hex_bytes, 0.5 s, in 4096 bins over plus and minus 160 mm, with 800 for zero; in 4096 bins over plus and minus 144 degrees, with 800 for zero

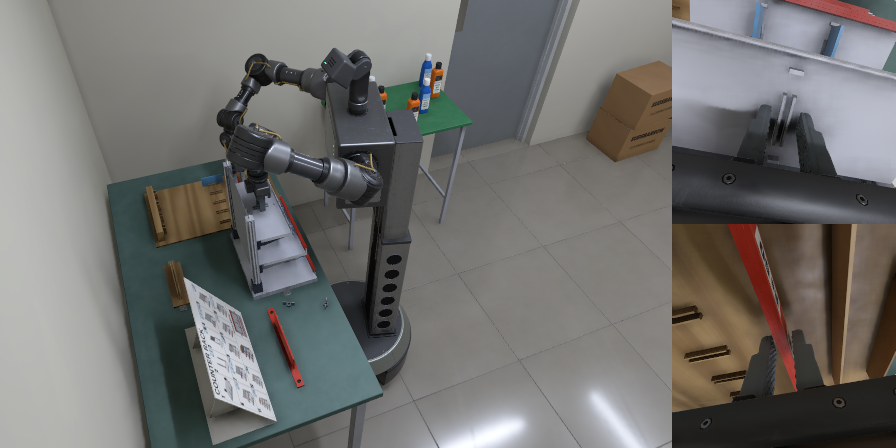R -359 1531 1708, 12 94 -32, 93 1 37, 17. L -221 1286 1340, 0 100 1, 38 1 -93, 26. Base. Camera 2428, 2 72 70, 100 -3 0

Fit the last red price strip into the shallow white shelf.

7C57FB74D800800800FF87FF7FE79C800800800C2D800800800
